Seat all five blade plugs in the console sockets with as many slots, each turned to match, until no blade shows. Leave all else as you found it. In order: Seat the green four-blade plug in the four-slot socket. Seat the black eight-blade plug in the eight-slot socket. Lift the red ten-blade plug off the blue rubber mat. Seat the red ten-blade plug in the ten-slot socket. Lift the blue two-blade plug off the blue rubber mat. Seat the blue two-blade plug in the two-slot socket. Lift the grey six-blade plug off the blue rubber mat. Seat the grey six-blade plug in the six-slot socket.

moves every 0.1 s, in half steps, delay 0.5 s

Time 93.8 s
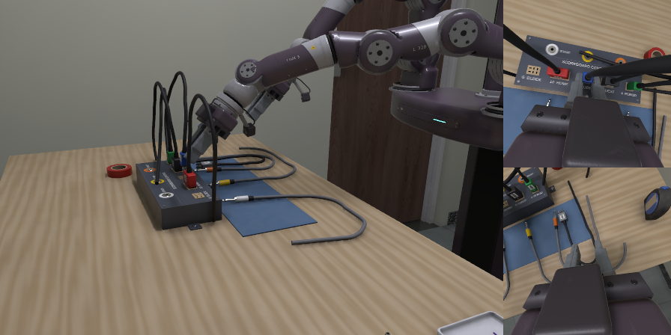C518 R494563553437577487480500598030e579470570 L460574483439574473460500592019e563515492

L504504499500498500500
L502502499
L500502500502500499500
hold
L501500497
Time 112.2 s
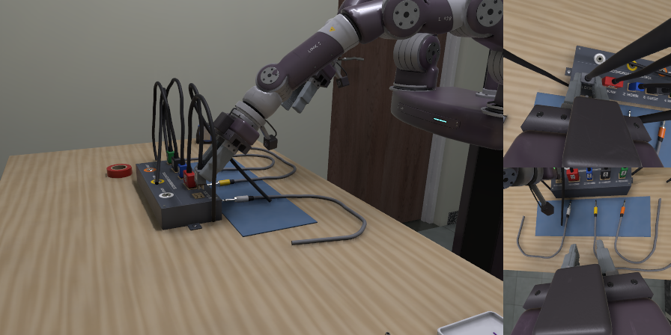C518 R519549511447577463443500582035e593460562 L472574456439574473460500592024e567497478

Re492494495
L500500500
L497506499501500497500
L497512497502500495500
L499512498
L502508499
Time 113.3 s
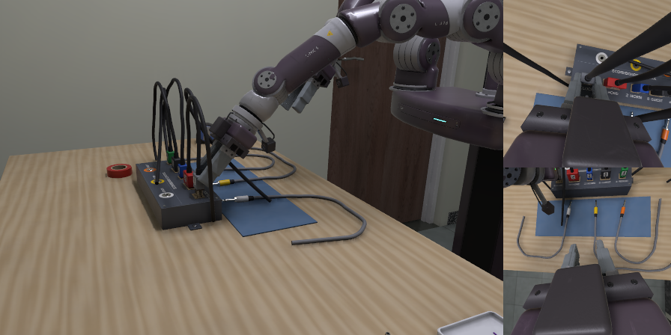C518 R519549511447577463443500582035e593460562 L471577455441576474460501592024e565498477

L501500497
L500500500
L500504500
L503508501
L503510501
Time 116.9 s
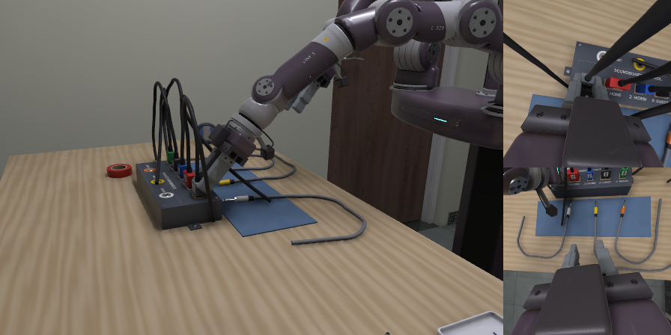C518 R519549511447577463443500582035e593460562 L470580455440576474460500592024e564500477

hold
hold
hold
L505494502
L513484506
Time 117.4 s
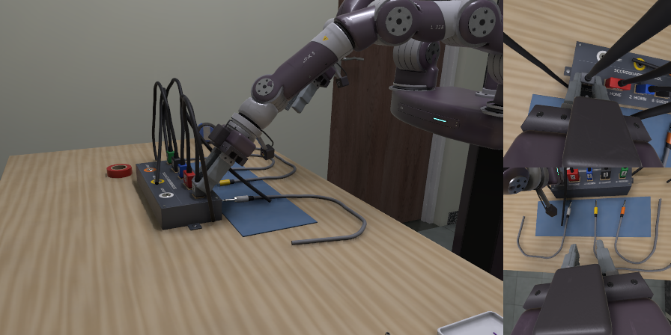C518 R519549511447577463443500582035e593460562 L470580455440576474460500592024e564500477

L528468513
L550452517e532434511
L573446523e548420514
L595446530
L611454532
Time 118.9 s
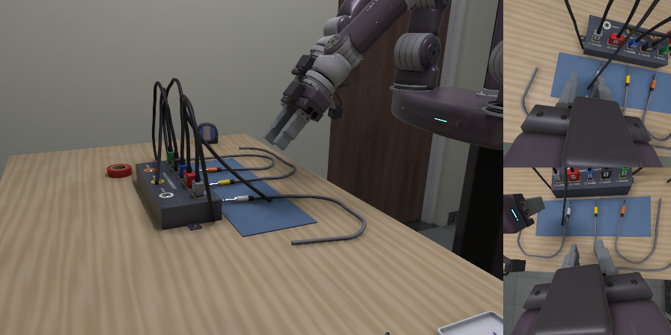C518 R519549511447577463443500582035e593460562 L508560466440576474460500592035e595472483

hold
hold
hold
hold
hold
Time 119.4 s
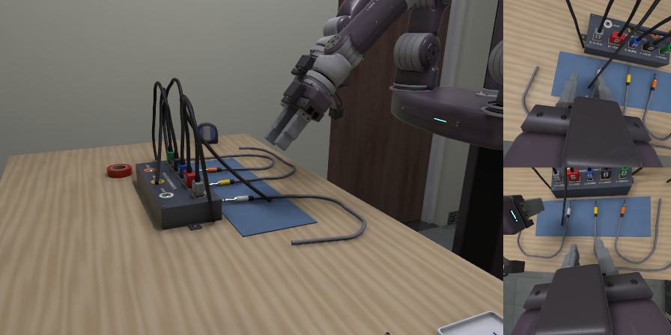C518 R519549511447577463443500582035e593460562 L508561466441576474460500592035e595471483

hold
hold
hold
hold
hold
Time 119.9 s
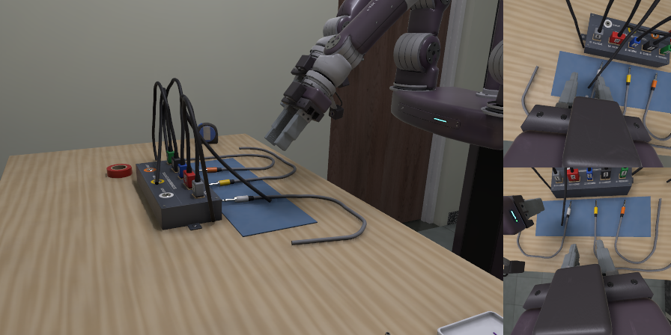C518 R519549511447577463443500582035e593460562 L508561466441576474460500592035e595471483

done
